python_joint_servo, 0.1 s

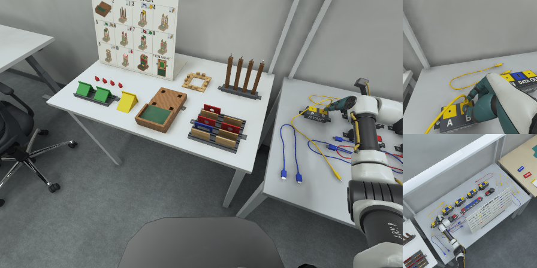R joints 35 38 60 38 -49 44, 618 -555 842, 45 39 -80, 63 -78 -3, 1, tips 15 35 124, 16 57 126, 7 45 64, -10 43 57, -22 42 52. Torso joints 306. Base. Head -1 51. Camera 99 -6 1395, 57 0 -82, -1 -100 0
arm.servo_j([0.619, 0.668, 1.053, 0.664, -0.855, 0.773])
arm.gripper.move(0.001)
arm.move_thumb(0.015, 0.035, 0.124)
arm.move_index(0.016, 0.057, 0.126)
arm.move_middle(0.007, 0.045, 0.064)
arm.move_ring(-0.010, 0.043, 0.057)
arm.move_little(-0.022, 0.042, 0.052)
torso.move(0.306)
base.move(0.000, 0.000, 0.000)
head.move(-0.010, 0.893)

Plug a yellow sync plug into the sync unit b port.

arm.servo_j([0.617, 0.667, 1.046, 0.666, -0.847, 0.769])
arm.gripper.move(0.000)
arm.move_thumb(0.016, 0.043, 0.122)
arm.move_index(0.017, 0.049, 0.124)
arm.move_middle(0.006, 0.045, 0.063)
arm.move_ring(-0.011, 0.043, 0.056)
arm.move_little(-0.021, 0.041, 0.051)
